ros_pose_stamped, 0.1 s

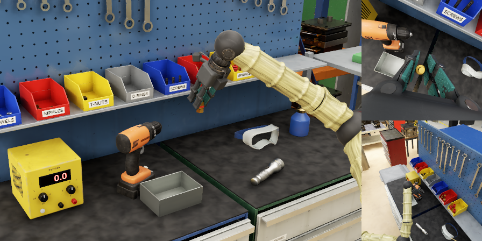R 622 -711 307, 41 -31 -86, -61 -79 0, 21. Camera 383 798 877, 18 -90 -39, -98 -20 2
pose: {position: {x: 0.6221, y: -0.7108, z: 0.3075}, orientation: {x: 0.912, y: -0.312, z: 0.253, w: 0.085}}
gripper: {position: 0.0213}

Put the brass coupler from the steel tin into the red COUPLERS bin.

pose: {position: {x: 0.6143, y: -0.7492, z: 0.3414}, orientation: {x: 0.903, y: -0.335, z: 0.253, w: 0.094}}
gripper: {position: 0.0124}
